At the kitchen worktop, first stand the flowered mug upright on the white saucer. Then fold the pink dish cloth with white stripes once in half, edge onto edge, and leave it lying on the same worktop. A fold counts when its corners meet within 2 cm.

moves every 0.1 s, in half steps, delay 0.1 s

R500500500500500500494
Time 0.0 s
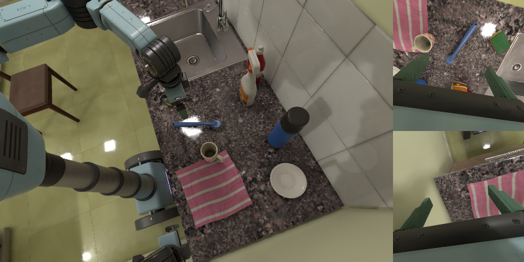C568 R466672213500600499469501595110e402641183 L468639326499600500469500595110e412581375

R502496508499502497500e502498497 L499500504500498500500
R505488521500504493500e504498498 L498498510497492501500
R508474545501506484500 L494494520493484503500
R513462570503510475500 L490490532492476504500
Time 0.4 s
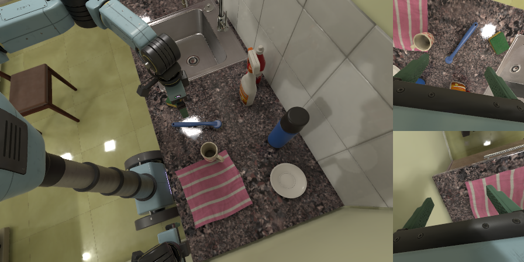C568 R467670216504600499471502596104e403641183 L468639327499600499465501594110e411581376

R517452587502512470500 L489488544489470505500
R520446594503512468500 L490488546488466506500
R519444596504514466500 L490488546488464506500
R519444596504514466500 L488488545489464505500
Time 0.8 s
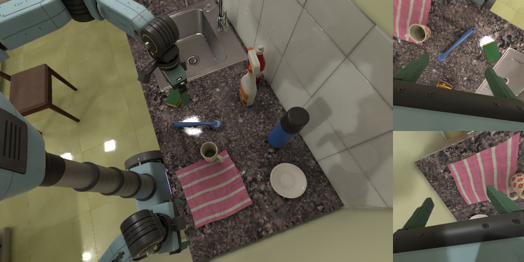C568 R470660235527596500480506598104e405644192 L465636336496599490444506583110e406581383

R519444596502514465500 L488488545489466505500
R519444596502514465500 L490486546487466505500
R517444595504514466500 L490486546487466505500
R517442595504512466500 L490488546489466505500
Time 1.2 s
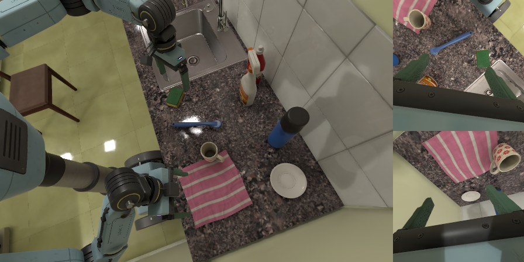C568 R474648255550586497493508599104e411645207 L463633346496598480425510565110e399581390

R515442593502512465500 L491488545489466505500
R515442593502514465500 L490486546488464506500
R517442595504514466500e499490597 L490486546488464506500
R517442595504514466500e472492610 L490488546489466505500
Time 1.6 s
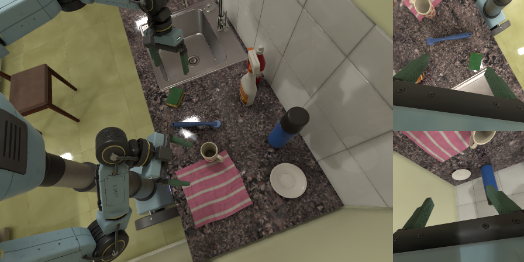C568 R477637273568573493503507600104e417643223 L461631355498596473411511545110e392581396

R515442591502512465500e476486601 L491488545489468505500
R511444586501512467500 L492486543489468505500
R511454568501510474500 L493490534491474503500
R509468547503506482500 L496492524493482503500
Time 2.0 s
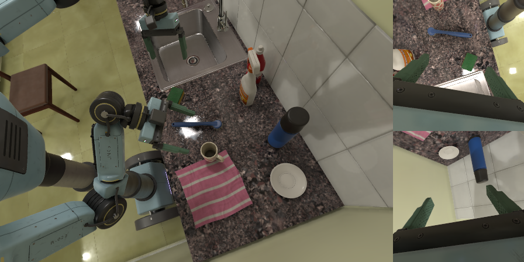C568 R481625293583554487514503599104e415639245 L459628364502594465403510521110e385581400

R505484525502504490500 L498496510
hold
L501500498500500500500
hold
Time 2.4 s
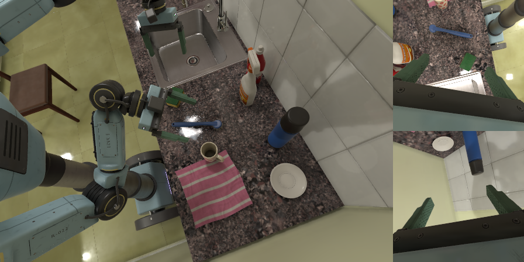C568 R482620300587547484518500598104e416636250 L459627368504593462401509512110e383581401

hold
hold
L500502500
R500506500 L500506500
R500516500e501514498 L500514500e499512502
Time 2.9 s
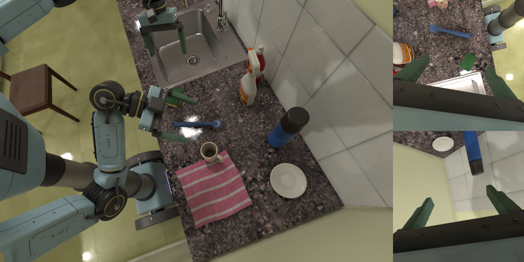C568 R482620299587547484518500598104e416636250 L459627367504592462401509512110e383581401

R500526500e503526499 L500526500e499524502
R500532500e502536501 L499534502e499534502
R502540501e500540500 L500540500e500540500
R500550500e497544498 L500548500e500544500
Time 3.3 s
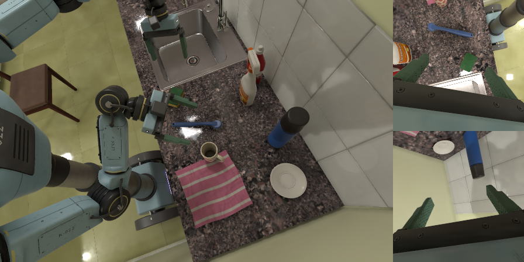C568 R482626299587547484518500598104e416641250 L459634368504592462401509512110e383585401

R500552500e495546497 L500552500e500546500
R500544500e498544499 L500546500e500544500
R500542500e500542500 L500544500e500544500
R500542500e500542500 L500542500e500542500
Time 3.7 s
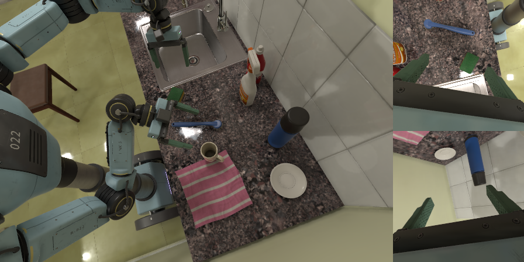C568 R482637299587547484518500598104e415651249 L459644368504592462401509512110e383595401

R500540500e500542500 L500540500e500540500
R500540500e500542500 L500540500e500540500
R500542500e500542500 L500542500e500542500
R500542500e500542500 L500542500e500542500
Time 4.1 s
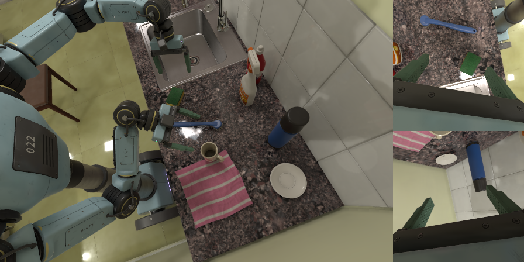C568 R482646299587547484518500598104e415660249 L459653367504592462401509512110e383604401

R500542500e500542500 L500542500e500542500
R500540500e500542500 L500540500e500542500
R500542500e500542500 L500542500e500542500
R500542500e500542500 L500542500e500542500
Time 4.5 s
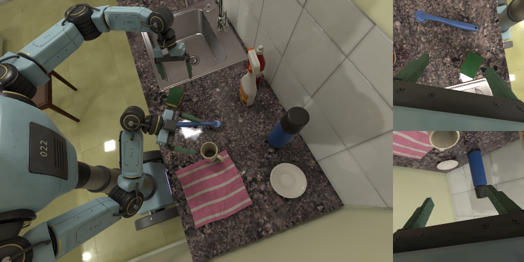C568 R482655299587547484518500598104e415669249 L459662368504592462401509512110e383613401

R500542500e500542500 L500542500e500542500
R500542500e500542500 L500542500e500542500
R500540500e500542500 L500540500e500542500
R500540500e500542500 L500540500e500542500
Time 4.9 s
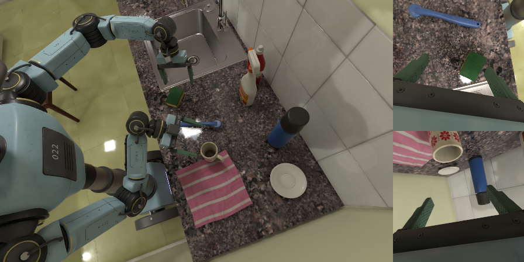C568 R482664299587547484518500598104e415678249 L459672368504592462401509512110e383622401

R500540500e500542500 L500542500e500542500
R500542500e500542500 L500542500e500542500
R500542500e500542500 L500540500e500542500
R500540500e502540501 L500540500e500540500
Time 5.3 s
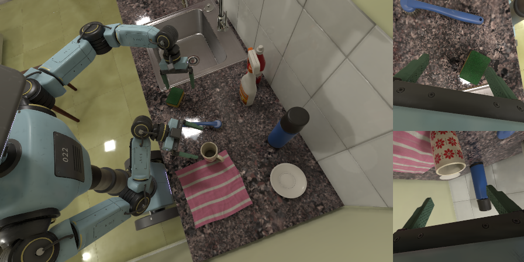C568 R482672299587547484518500598104e415687249 L459679368504592462401509512110e383631401

R500534500e503538502 L500534500e500538500
R500524500e505532503 L500524500e500532500
R500514500e502520504 L500514500e500520500
hold
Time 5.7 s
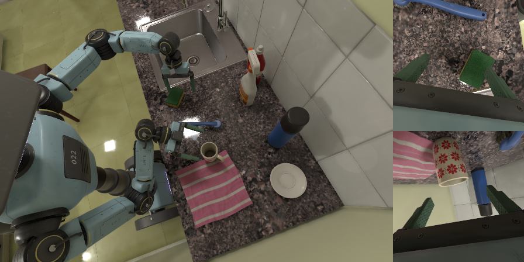C568 R482679299587547484518500598104e416695250 L459687368504592462401509512110e383640401

hold
hold
R500504500
hold
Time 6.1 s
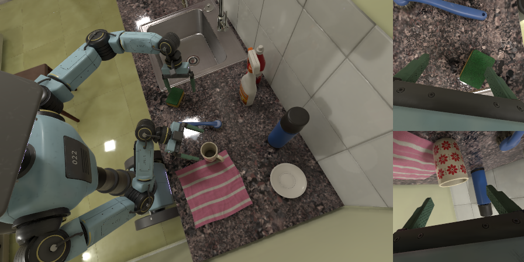C568 R482680299587547484518500598104e416696250 L459687368504592462401509512110e383640401

R501504498
R510512490
R521526483
R533544484
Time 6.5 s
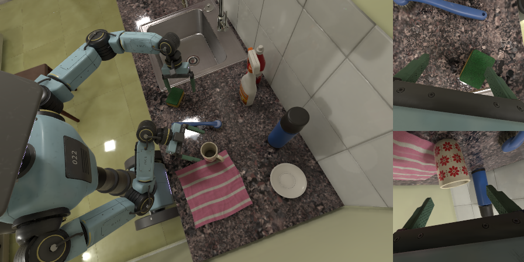C568 R483681299587547484518500598104e416697249 L459687368504592462401509512110e383640401

R538558487
R537560492500498500500
R531550494
R519534496
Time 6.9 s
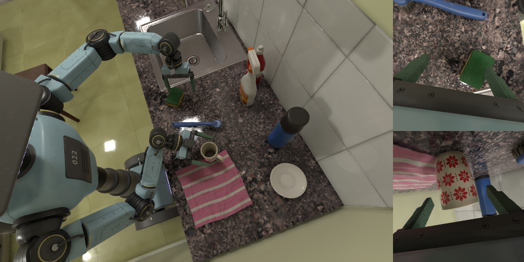C568 R491693295587547485517500599104e416699244 L459687368504592462401509512110e383640401

R511518498
hold
hold
R500500500500500500460
R500500500500500500460
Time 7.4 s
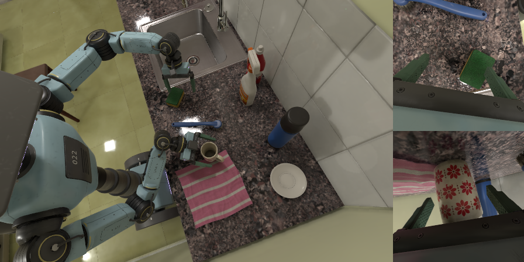C568 R493697295587547485517500599104e416700242 L459687368504592462401509512110e383640401

R500500500500500500460
R500500500500500500460
R500500500500500500460
R500500500500500500490
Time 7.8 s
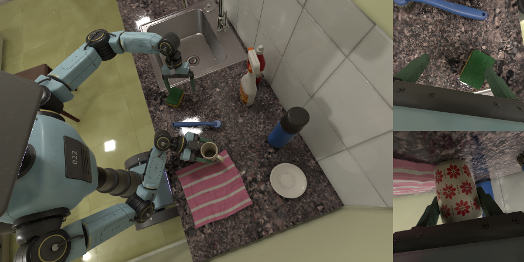C568 R493697295587547485517500599067e416700242 L459687368504592462401509512110e383640401

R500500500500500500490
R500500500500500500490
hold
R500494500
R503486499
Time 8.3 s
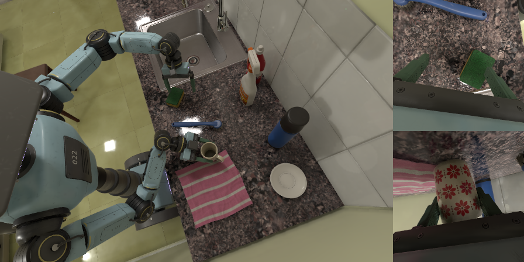C568 R493697295587547485517500599066e416700242 L459687368504592462401509512110e383640401

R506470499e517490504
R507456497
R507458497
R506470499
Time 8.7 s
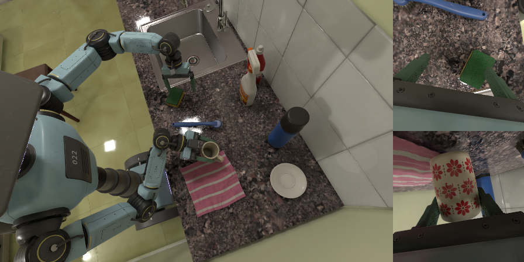C568 R494691295587547485517500599068e418698243 L459687368504592462401509512110e383640401

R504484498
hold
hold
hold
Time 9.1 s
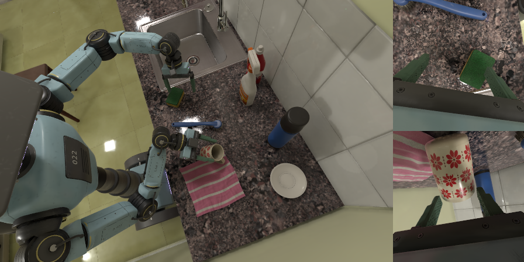C568 R495687294587547485517500599069e420697244 L459687368504592462401509512110e383640401

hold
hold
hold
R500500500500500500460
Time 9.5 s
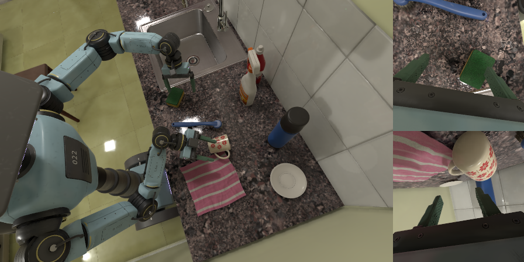C568 R495687294587547485517500599065e420697244 L459687368504592462401509512110e383640401

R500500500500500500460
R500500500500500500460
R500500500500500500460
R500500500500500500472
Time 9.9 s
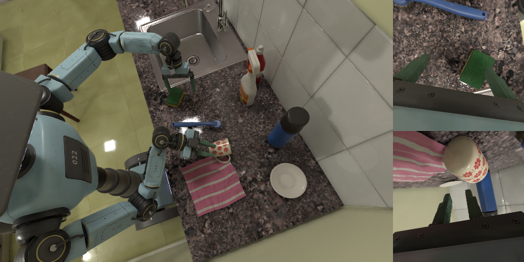C568 R495687294587547485517500599028e420697244 L459687368504592462401509512110e383640401

hold
R500500500500500500540
R501498503498496503540
R502498504495488507540
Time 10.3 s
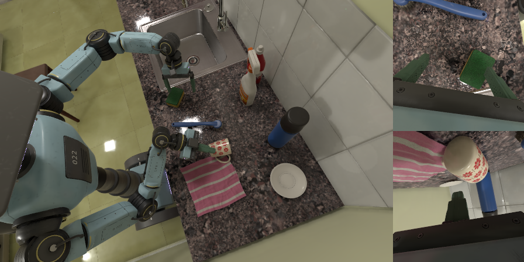C568 R495687294587547485517500599005e420697244 L459687368504592462401509512110e383640401

R503496507490474510540
R504496508487462515540
R505494511484452520540
R505494513481448524537
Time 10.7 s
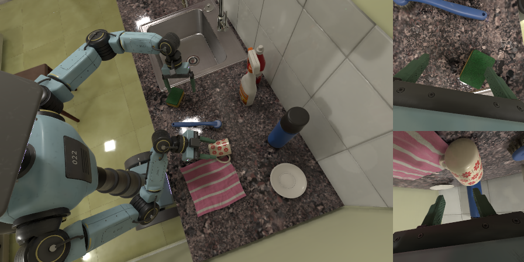C568 R496686296584555500495509599062e422696241 L459687368504592462401509512110e383640401

R503494514481446524500e540480477
R502494511480446522500
R502494508480446522500
R500494510480446525500
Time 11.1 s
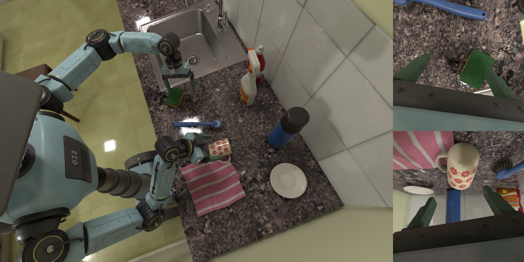C568 R497685298571568519459518589092e430693236 L459687368504592462401509512110e383640401

R500494510481446524500
R499494509480444522500
R497496508481444521500
R498494506480444518500
